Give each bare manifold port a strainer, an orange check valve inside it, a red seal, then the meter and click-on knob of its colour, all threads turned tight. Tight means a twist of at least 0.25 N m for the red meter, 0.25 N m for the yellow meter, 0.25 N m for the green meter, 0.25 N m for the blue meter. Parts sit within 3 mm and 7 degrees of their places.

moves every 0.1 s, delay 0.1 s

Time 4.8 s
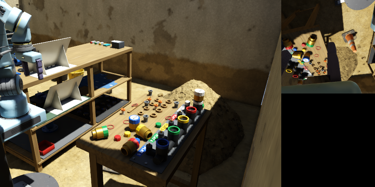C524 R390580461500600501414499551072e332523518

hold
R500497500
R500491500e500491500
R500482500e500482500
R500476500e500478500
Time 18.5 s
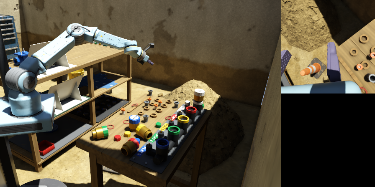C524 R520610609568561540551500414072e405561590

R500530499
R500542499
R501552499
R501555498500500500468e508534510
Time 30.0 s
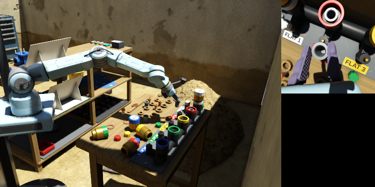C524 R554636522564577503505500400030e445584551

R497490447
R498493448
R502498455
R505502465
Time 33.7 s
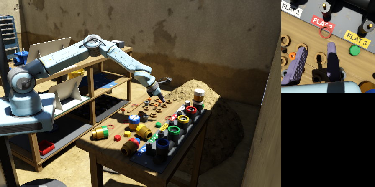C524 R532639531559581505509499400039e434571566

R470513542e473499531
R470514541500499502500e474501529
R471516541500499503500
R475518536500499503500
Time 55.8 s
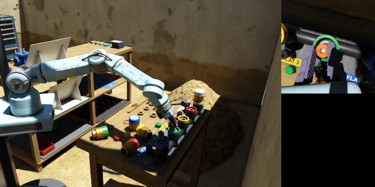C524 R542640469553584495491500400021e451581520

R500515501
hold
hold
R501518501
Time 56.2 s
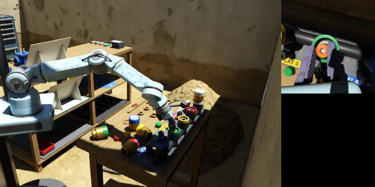C524 R542642469555584495491500400021e452581520

R501520501
hold
hold
hold
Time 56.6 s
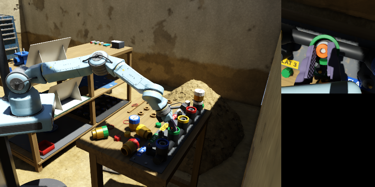C524 R542644469554584495491500400021e452583520

R500505501500500501510
R500501501500500501507
R500500502
R501500504500499501500
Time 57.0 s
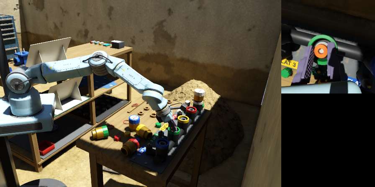C524 R542644468553585495490500400028e452583520

hold
R500499500
R500494500
R500489500
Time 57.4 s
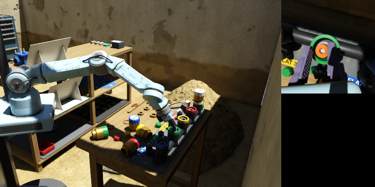C524 R542644469552585495491500400028e452583520

R500490503
R501496506
R501500505
hold
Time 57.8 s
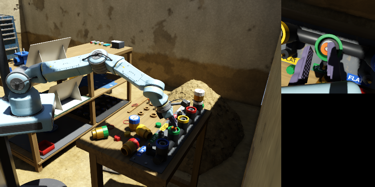C524 R543641471553585495491500400028e451581521

hold
R500501500500500500481
hold
hold
hold
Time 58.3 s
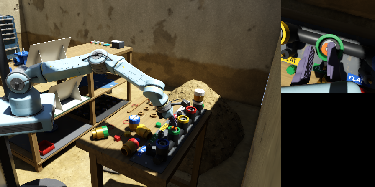C524 R543641471552585495491500400021e451581521

hold
hold
hold
R500506500
R500512500
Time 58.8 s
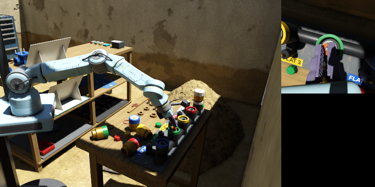C524 R543641471553585495491500400008e451581521

R500515500e502512503
R500518501e502513503
R500524501
R500525501
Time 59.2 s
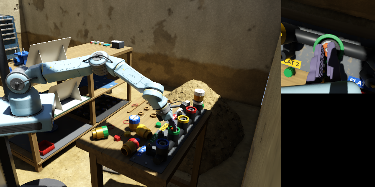C524 R543644471554584495491500400008e452583522

R500526501
hold
hold
R500503500
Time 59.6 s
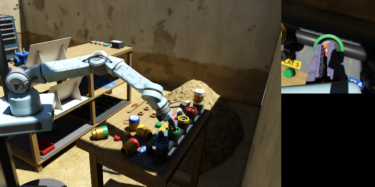C524 R543644471555583495491500400008e452583522

R499482503
R495473520500499502500
R489474540500498500500
R487491551500498500500
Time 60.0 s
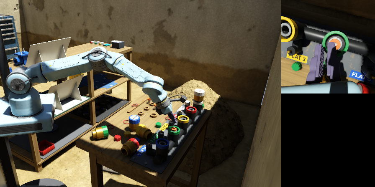C524 R541637476553585496492500400008e450579524

R486500553500498500525
R486504552500498500500
R487506553500498501500e484497541
R487508554500497501500e483501540
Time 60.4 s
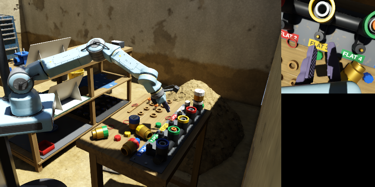C524 R537636500553585498495500400027e445572543

R487510554
R487511552500498500500
R487511552500498500500
R487513553500498500500
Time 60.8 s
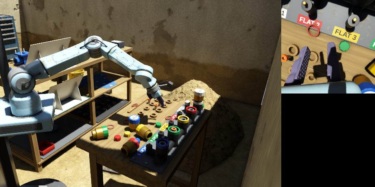C524 R532640523553585500499500400033e438572560

R487514553500497500500
R488516552
R489518550500498500500e483514528
R492521543500497500500
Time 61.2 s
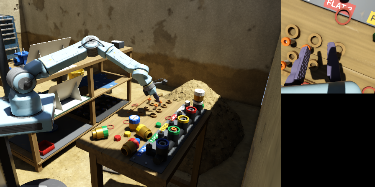C524 R528647546553585501502500400033e430575573

R495520532
R497513516
R499504506500499500500
hold
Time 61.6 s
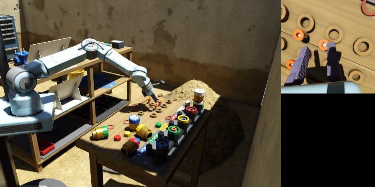C524 R526653558553585502505500400033e426580581

hold
R503510499
R505519497
R505519497
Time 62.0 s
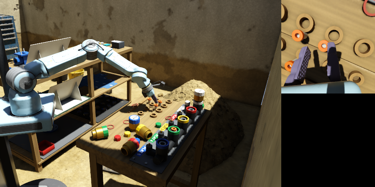C524 R527656557553585503505500400033e427581580

R503510500
R501505502
R500502502
hold
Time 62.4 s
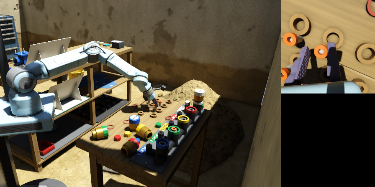C524 R528661557553585503505500400033e429585579

R500499501500500500487
hold
R500500500
hold
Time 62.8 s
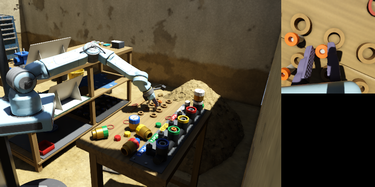C524 R528660558553585503505500400022e429585580

hold
hold
R500489500
R501477497
R505470485
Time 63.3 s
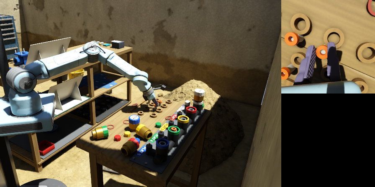C524 R528659558553585503505500400022e429584580

R511472470
R516475460e514488477
R517479457e518492473
R517483456e519494471
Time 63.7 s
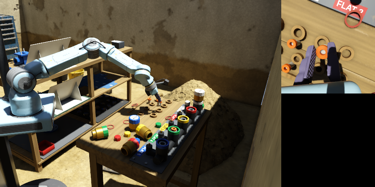C524 R532647546553585503505500400022e432577573

R518484455
R518485456
R518487456
R519488454
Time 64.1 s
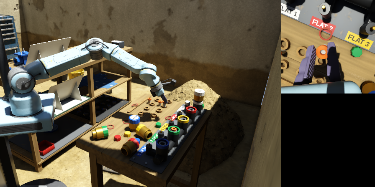C524 R538640527553585503505500400022e439575559

R519489455
R520490455
R521492456
R521498463
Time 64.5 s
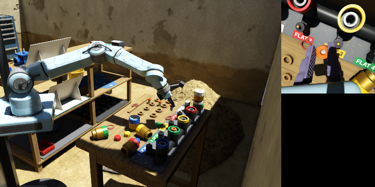C524 R546635507553585503505500400022e447576541

R518502472
R511503485
hold
hold
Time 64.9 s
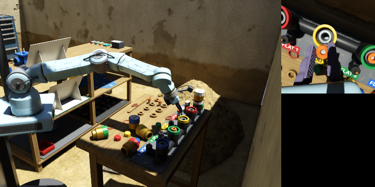C524 R553635494552585503505500400022e451582526

R500499501499500500500
hold
R500500500
R502501500
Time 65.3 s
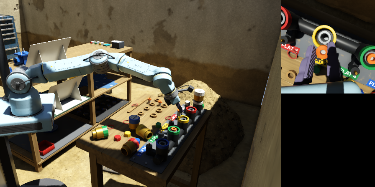C524 R553635494553585502505499400022e451582526

R510503501
R517506503
R513508502
R507507501500500500490
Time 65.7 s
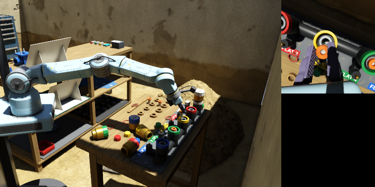C524 R557636494552585502505499400022e453588520

R503507501
R501509500
R500508500
R500509500
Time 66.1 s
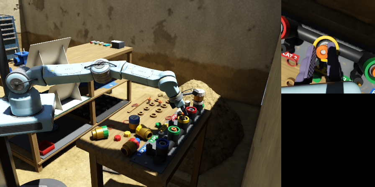C524 R559639494552585502505499400021e454592517

R500511500
R501515500
R501519500
R500517500
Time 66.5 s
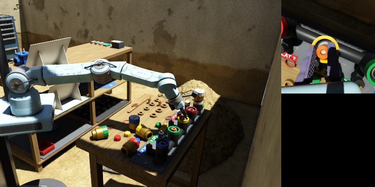C524 R559642495553585502505499400021e454593518

R500516500500500501500
hold
hold
R500505500499500501510
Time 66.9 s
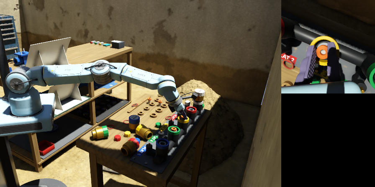C524 R559644495553585503505500400021e454594518

R500501500499500501507
R501498501
R501497501
R500493499
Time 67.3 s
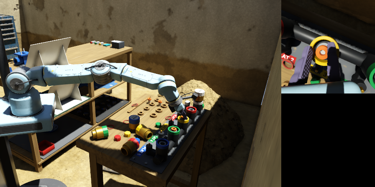C524 R559644495553585502505499400028e454594518

R499488499
R498490503
R498497506
R499500505
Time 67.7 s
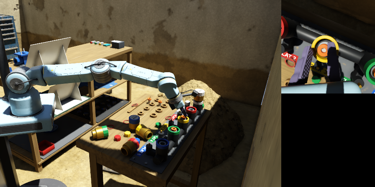C524 R558640495553585502505499400028e454592519

R499500502
hold
R500500500500500500481
hold
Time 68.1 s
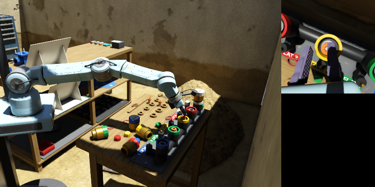C524 R558640496553585502505499400028e453591520

hold
hold
R500501500
R500505500
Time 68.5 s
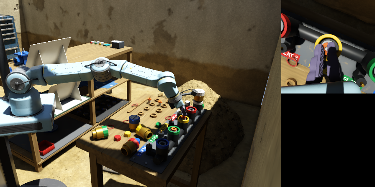C524 R558640496553585502505499400008e453591520

R500510500
R501513500
R500515500
R500520500
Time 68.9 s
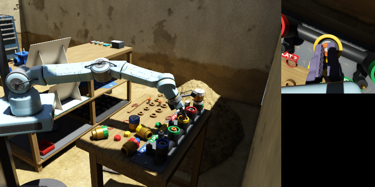C524 R558642496553585502505499400008e454592520

R500522500
R500518500
R500518500
hold
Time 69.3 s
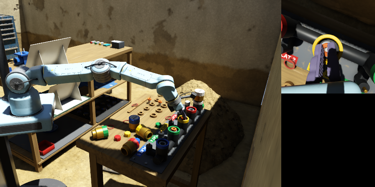C524 R558644496554584502505500400008e454593521

hold
R500499500
R498482502500499502500
R493475516500498499500
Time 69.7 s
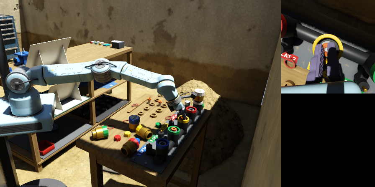C524 R558643496553585503505500400008e454592521

R486480531501497496500
R483493542501496495500e485476551
R481500546502495495500
R479504550502495494525
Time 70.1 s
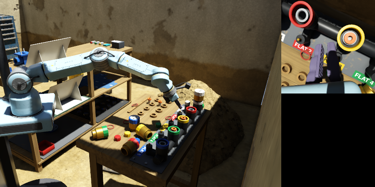C524 R553636510558581507511501401008e450582536

R478509552502495494500
R478511551502495494500
R479511550501495494500e478495539
R480512551501495494500
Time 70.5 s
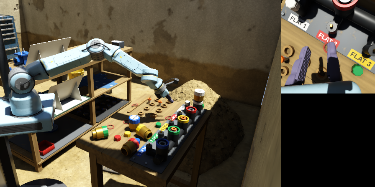C524 R544640533565575514519502402033e441575555

R480514551502496494500
R480516550502496493500
R481517550501495493500
R484519546501495494500e481517530
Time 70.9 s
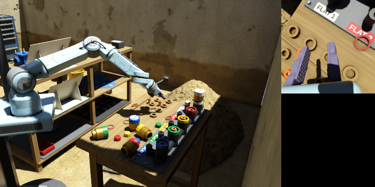C524 R537646556571568519525501403033e432575571

R489520538502496494500
R494516524501497495500
R498508510501498497500
hold
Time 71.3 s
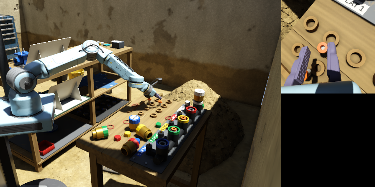C524 R533653570575562524531500405033e426583581

R500500500500500500500
hold
hold
R504509501
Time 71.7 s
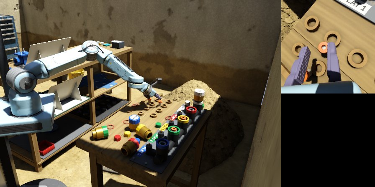C524 R533653570575562524531500405033e426583582

R507518502
R506518502
R503510502
R501505502
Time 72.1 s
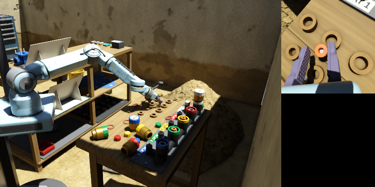C524 R535659570575562524531500405033e428588581

R500502502
hold
R499499501500500500487
R500500501
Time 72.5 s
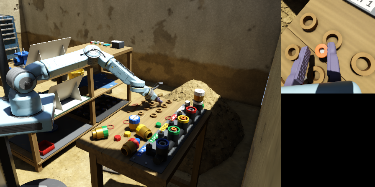C524 R535660571575562524531500405033e428589581

hold
hold
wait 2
R500489499
R502477497
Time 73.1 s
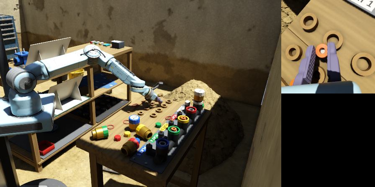C524 R535660571575562524531500405022e428589581

R509469485500502500500
R517470472500505500500
R523474463500506500500
R525478460500506501500
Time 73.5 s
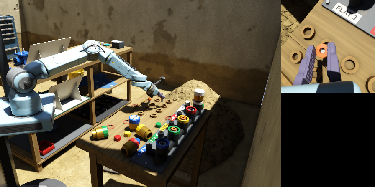C524 R539648565576562522527500404022e430581577

R527480458500506500500e519496473
R527482458500506500500e519501473
R527485459500506500500
R528485457500506500500
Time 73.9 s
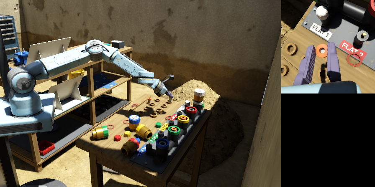C524 R549640547577562515518500402022e438579565

R528487458499506500500
R528489460499506500500
R527494466500506499500
R524500473501506499500
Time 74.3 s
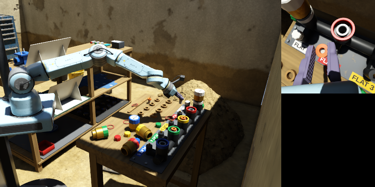C524 R561634528578562507509500400022e446582550

R514502486
hold
hold
hold
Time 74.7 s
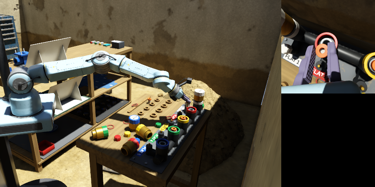C524 R567634520579562503504500400022e450588541

R510502501
R518505502499500500500
R515509502
R506508502500500500490
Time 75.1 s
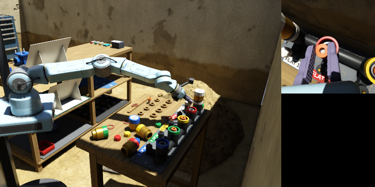C524 R571635520578562503504500400022e452593536

R502506501
R501508500
R501511500
R500513500
